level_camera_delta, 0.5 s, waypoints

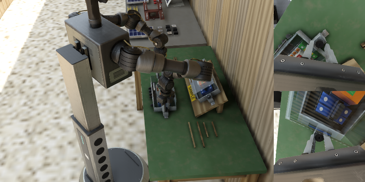R 115 1276 1325, 0 100 0, 74 0 67, 25. L 100 1261 1650, 0 100 0, 80 0 59, 34. Base. Camera 1329, -3 65 76, 100 5 0

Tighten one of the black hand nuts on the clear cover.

R500503500500500499475 L500520500500498500466 B500500500
